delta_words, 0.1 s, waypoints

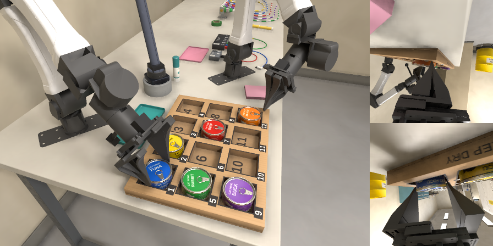R -65 408 323, 66 66 -37, 49 0 87, 69. L 241 411 559, -60 61 -52, 65 0 -76, 0. Camera 447, 0 64 76, 100 1 0

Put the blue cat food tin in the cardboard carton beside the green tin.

R left 1 down 2 away 1 tipaway 1 open 6 L right 1 near 1 tipaway 1
